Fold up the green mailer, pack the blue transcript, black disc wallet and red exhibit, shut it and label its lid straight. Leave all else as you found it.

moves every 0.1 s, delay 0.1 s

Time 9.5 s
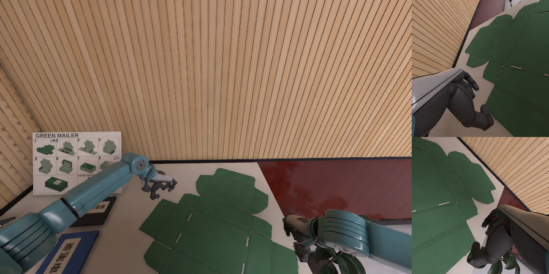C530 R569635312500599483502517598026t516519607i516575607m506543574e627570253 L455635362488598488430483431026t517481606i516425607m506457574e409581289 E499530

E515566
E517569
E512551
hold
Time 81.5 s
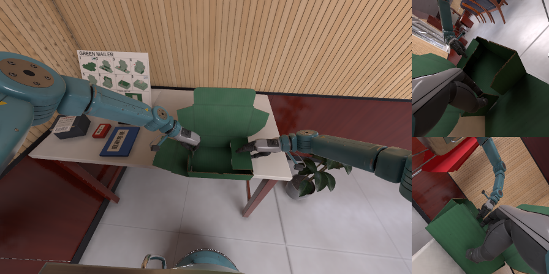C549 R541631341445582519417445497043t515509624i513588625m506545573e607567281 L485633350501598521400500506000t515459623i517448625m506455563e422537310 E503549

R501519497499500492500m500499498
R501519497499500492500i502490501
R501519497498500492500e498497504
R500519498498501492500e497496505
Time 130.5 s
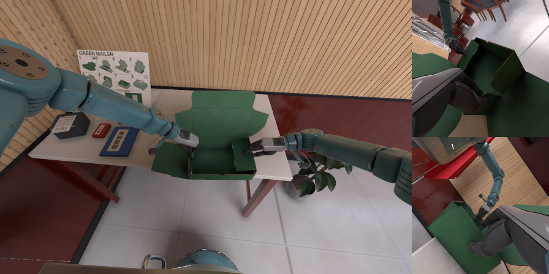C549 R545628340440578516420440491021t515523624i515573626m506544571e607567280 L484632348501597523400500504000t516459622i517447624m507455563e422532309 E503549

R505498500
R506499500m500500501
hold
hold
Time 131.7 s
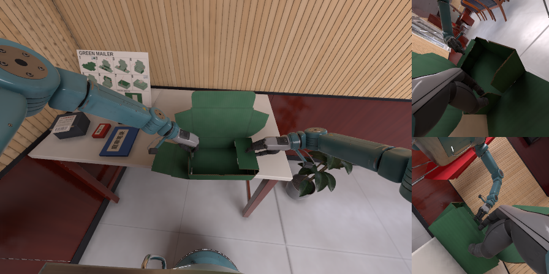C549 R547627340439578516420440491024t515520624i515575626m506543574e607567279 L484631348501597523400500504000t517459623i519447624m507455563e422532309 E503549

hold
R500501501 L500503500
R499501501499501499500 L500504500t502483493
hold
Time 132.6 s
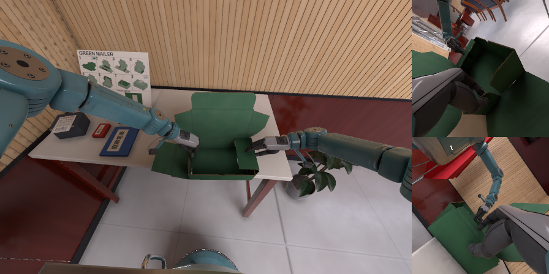C549 R547627340440579516420441492024t515520624i515574625m506543574e607567280 L484632348501597523400500504000t518459623i520447624m507455563e422532309 E503549

R496503500500499503500i500509500
R495504499500499503500i500508499
R495504499500499503500
R495503500500499503500
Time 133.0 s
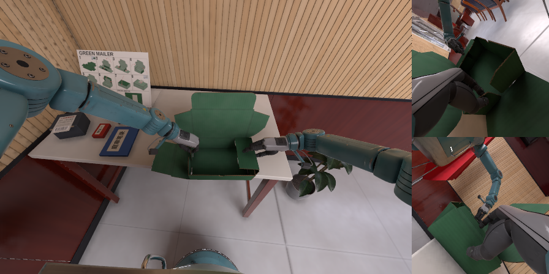C549 R546628340438577515422438491036t515513624i515583625m506543574e606568280 L484632348501597523400500504000t518459623i520447624m507455563e422532309 E503549

R495504500500499503500
R497505500i501499500
R499506500i501498501
R500507500i501497501
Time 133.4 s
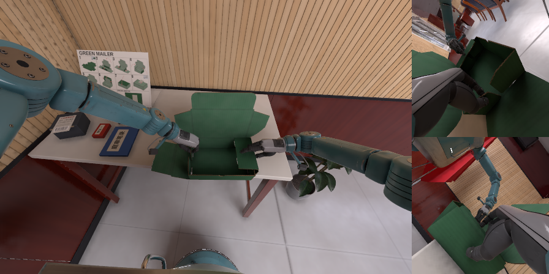C549 R544629340434574515425435490038t515512624i515586625m506543574e603571281 L484632348501597523400500504000t518459623i520447624m507455563e422532309 E503549

R501508500t500502500
R503508500t500507500i501490500m500500499
R505509499499501497500m500499497 Lt503483493i501518491
R505509499499501495500m500500497 L500502501
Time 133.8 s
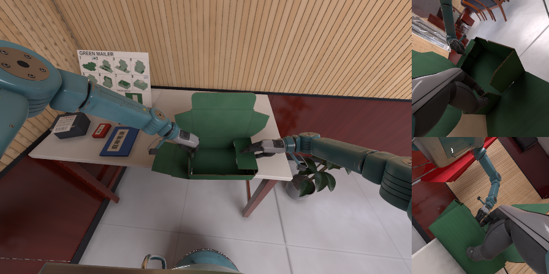C549 R544630340434573515425435489038t515513624i515587625m506545574e603572282 L484632348501597523400500504000t518459623i520447624m507455563e423533310 E503549

R506509499499501494500
R507509500499501494500m500500498 Li503516492
R508509500500501495500
R509509500500501494500m500499498
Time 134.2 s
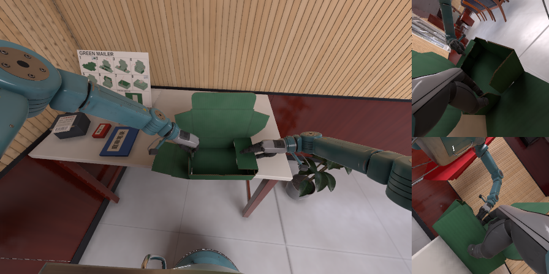C549 R546631340438577515421439491036t515518624i514594624m506544570e605570281 L484632348501597523400500504000t517459623i519447624m507455562e423533310 E503549

R509510500500501494500 Lt502483493i500518491
R508509500
hold
hold
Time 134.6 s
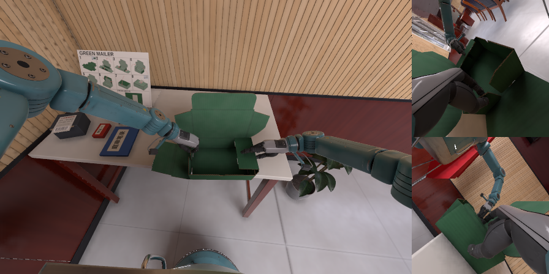C549 R548631340440579516420441491037t515518624i514598624m506544569e606569280 L484632348501597523400500504000t518460623i519448624m507455562e423533310 E503549

R504508500499500497500 Lt503483493i502517492
hold
hold
hold
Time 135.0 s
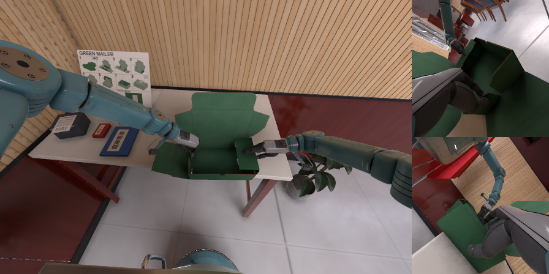C549 R548631340441579515419441491036t515518624i514596624m506543569e605569281 L484632348501597523400500504000t517459623i518447624m507455562e423533310 E503549

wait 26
R502504500500500499500
R499500500500500502500
R497498499500499504500
R496498499500499504500
R493498500500499504500
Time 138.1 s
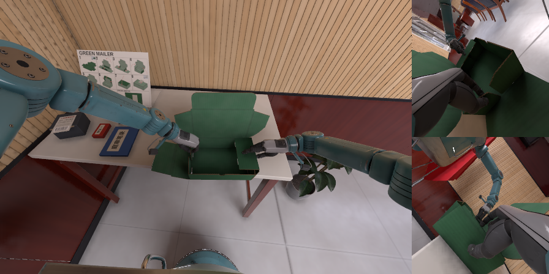C549 R546630339437576515423437490031t515519624i515586625m506543569e605570280 L484632347501597523400500504000t517459623i518447624m507455562e422532309 E503549

R491500500500499504500t500493500i500497500m500500506
R493504500500499503500t500493500i500499500
R496508500t500494500
R499510500t500496500
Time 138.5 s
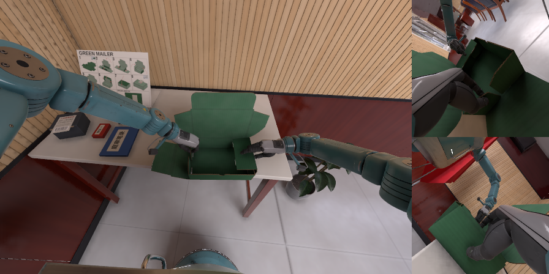C549 R543630339433572514426433489036t515512624i515582625m506543573e603572281 L484632347501597523400500504000t517459623i518447624m507455562e422532309 E503549

R500512500t500499500
R503513500t500501500
R505512500499501498500m500499501
R506512500498501497500m500498501
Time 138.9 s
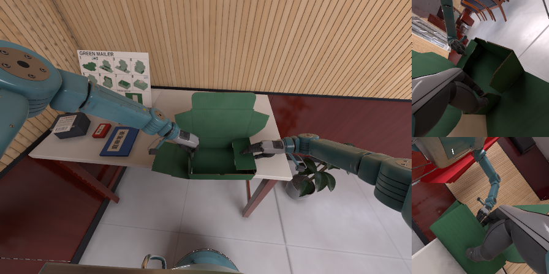C549 R544630340433572515426433489039t515511624i515584625m506546573e602573282 L484632348501597523400500504000t517459623i518447624m507455562e423533310 E503549

R506512500t500501500i501497500
R506513500499500497500i501495500m500497501
R505513500i501494500
R505511499499500497500i501490500m500497502
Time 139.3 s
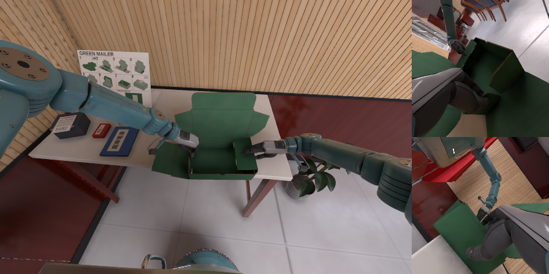C549 R546631340434574515425435489041t515512624i515589625m506545572e602573281 L484632348501597523400500504000t517459623i518447624m507455562e423533310 E503549

R505511499499501496500i501487501m500497503
Ri501485501m500497503
Ri501483500
Ri502480500m500498502
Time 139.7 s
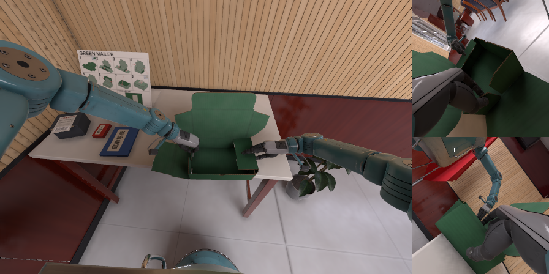C549 R547631340435575515424436490040t515512624i514591625m506542574e603572281 L484632348501597523400500504000t517459623i518447624m507455562e423533310 E503549

Ri502479500m500499502
Ri502478499
Ri502476499m500500502
Ri502475498
Ri502474498m500501502
Ri503473498
Ri503472497m500502502
Ri503470497
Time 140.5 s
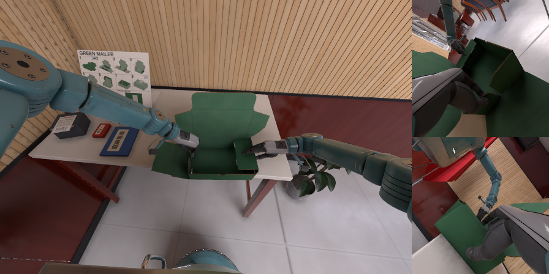C549 R547631340435574515424436490039t515512624i515589625m506542574e603572281 L484632348501597523400500504000t517459623i518447624m507455562e423533310 E503549

Ri503469497m500502503
Ri503468496
Ri503467496
Ri503466495m499502504
Ri503465495
Ri503465494
Ri504464494m500502504
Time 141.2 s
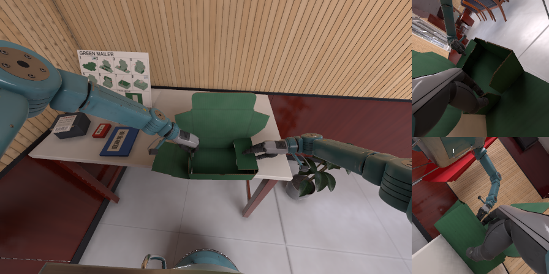C549 R547631340434574515425435490038t515512624i514587625m506543574e603573281 L484632348501597523400500504000t517459623i518447624m507455562e423533310 E503549

R504512500i504463493
hold
R505509500m500502504
R506507500
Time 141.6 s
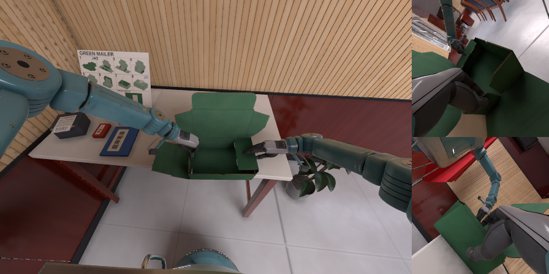C549 R547630340434574515425435489037t515512624i514584625m506544575e603572281 L484632348501597523400500504000t517459623i518447624m507455562e423533310 E503549

R509508500i505465493
R511509500m500501501
R512510500i504471493m500500498
R511511499i503474494
